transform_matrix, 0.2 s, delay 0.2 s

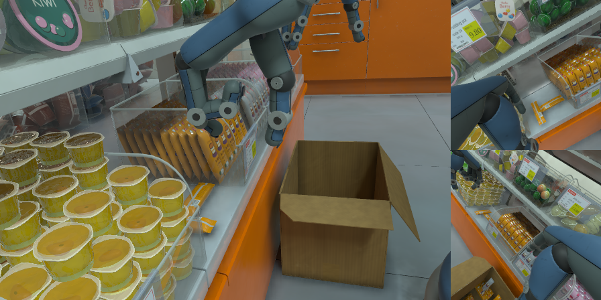R 551 -340 274, 0 0 -100, 93 37 0, 154, tips 26 -17 196, 37 167 198, 7 168 200, -22 168 194. L 649 215 209, 0 -8 -100, -100 0 0, 44, tips 27 -23 198, 29 -115 186, 10 -70 120, -18 -65 107. Camera 500 713 395, 31 -87 -38, -95 -29 -9
right matrix: -0.368 0.930 0.000 0.551 0.930 0.368 -0.003 -0.340 -0.003 -0.001 -1.000 0.274; gripper: 0.154; thumb: 0.026 -0.017 0.196; index: 0.037 0.167 0.198; middle: 0.007 0.168 0.200; ring: -0.022 0.168 0.194
left matrix: -0.002 -1.000 0.001 0.649 -0.997 0.002 -0.076 0.215 0.076 -0.001 -0.997 0.209; gripper: 0.044; thumb: 0.027 -0.023 0.198; index: 0.029 -0.115 0.186; middle: 0.010 -0.070 0.120; ring: -0.018 -0.065 0.107

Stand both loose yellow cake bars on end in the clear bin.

right matrix: -0.514 0.858 -0.002 0.549 0.858 0.514 0.005 -0.394 0.005 0.001 -1.000 0.287; index: 0.037 0.167 0.199
left matrix: -0.001 -1.000 -0.002 0.653 -0.994 0.001 -0.113 0.159 0.113 0.002 -0.994 0.189; gripper: 0.027; thumb: 0.029 -0.039 0.182; index: 0.031 -0.111 0.178; middle: 0.010 -0.070 0.119
